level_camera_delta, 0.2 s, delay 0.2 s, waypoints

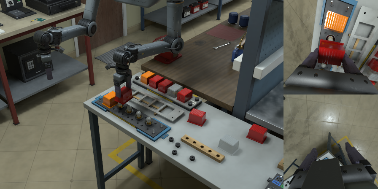R -521 946 1611, 0 100 0, -33 0 95, 94. L -109 1016 1525, 1 100 0, 62 -1 78, 74. Base. Camera 1154, -1 56 83, 100 1 0

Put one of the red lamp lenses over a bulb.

R500501500 L477511512500507500498 B500500500
